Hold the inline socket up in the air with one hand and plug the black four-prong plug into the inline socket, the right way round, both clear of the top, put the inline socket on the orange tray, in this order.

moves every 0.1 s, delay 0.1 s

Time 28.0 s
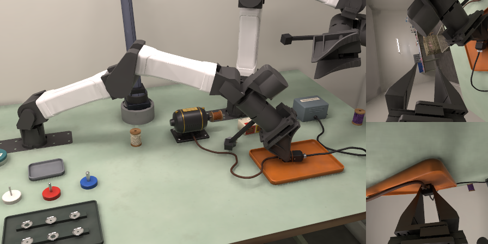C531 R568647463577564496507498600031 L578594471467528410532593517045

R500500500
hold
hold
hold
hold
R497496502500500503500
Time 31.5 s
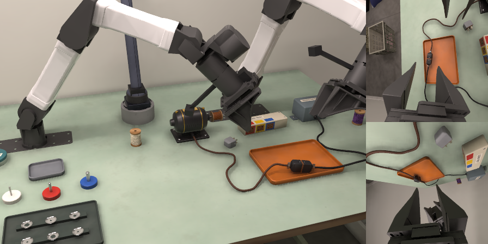C531 R541627467573568496507498600042 L577619457451582469494532595050

R490495503 L503531486521495495500
R493495502 L502526489516497496500
R496495502 L501517493510498497500
R498494502 L502510495
hold
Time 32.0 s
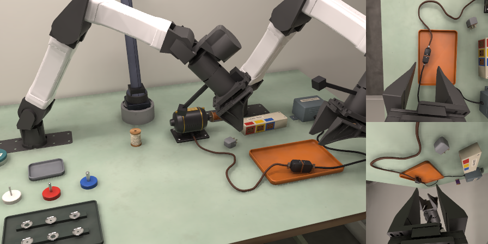C531 R537627468573568496507498600042 L578630452457590492488503599050

hold
hold
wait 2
L497519497503503501490
L493535496505506503500
L490545497506507504500
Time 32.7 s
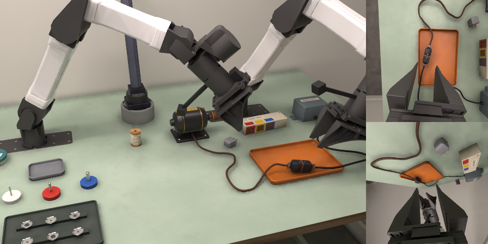C531 R537627468573568496507498600042 L577633451457590494489501599040

L489545501506506504500
L491537503
L493529504503503502500
L495519503
hold
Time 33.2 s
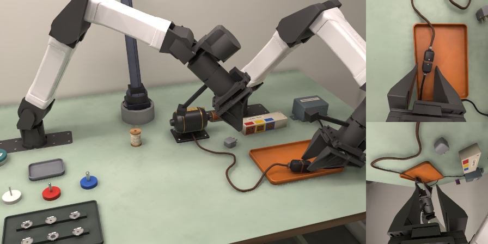C531 R537627468573568496507498600042 L574648450453588501495496600040

hold
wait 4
L498506502501501500460
hold
hold
L499505502
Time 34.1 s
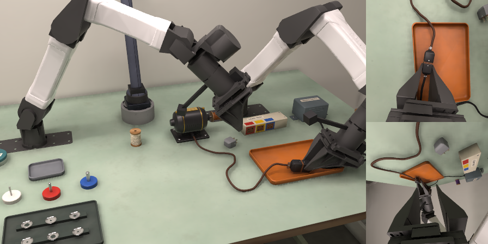C531 R537627468573568496507498600042 L574649450453588502495495600019

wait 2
L504494505501499499500
L510485509501497497500
L517483514501495494500
L525485518500493491500
L526494521500492491500
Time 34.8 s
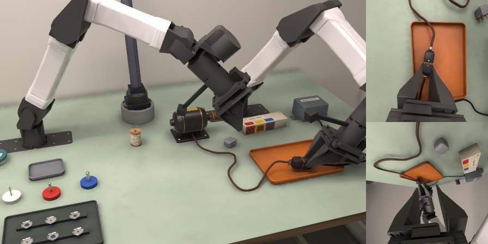C531 R537627468573568496507498600042 L577646453455589501491495599019

L522503520500493492500
L514511516501495495500
L508512511
L504507507
hold
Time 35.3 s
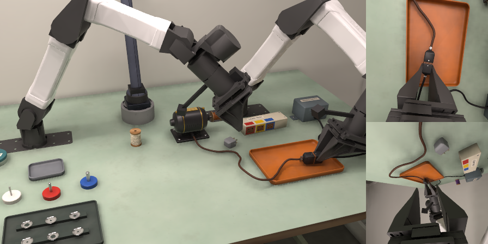C531 R537627468573568496507498600042 L584648459462593498484495599019

L502501503500499499500
L501500503
hold
L500500500500500500500
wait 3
L501500500500500500523
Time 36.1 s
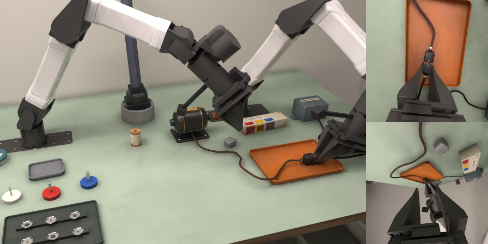C531 R537627468573568496507498600042 L584649459462593497483496598019

hold
hold
hold
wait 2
L501499500
L503487501500499499500
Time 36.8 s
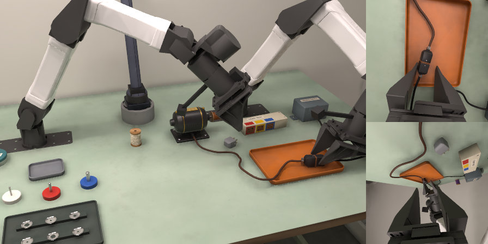C531 R537627468573568496507498600042 L584649459462593497483496598042

L506472501500499498500
L509458501498498497500
L511449500496498495500
L512447501494497493500
L511448502492496492500
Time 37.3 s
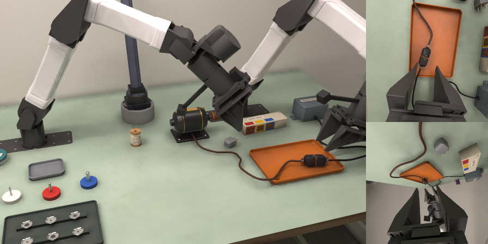C531 R537627468573568496507498600042 L586637459464593495481498598042

L510454503492496492500
L508461502492496492500
L505473501494497494500
L502483500
hold
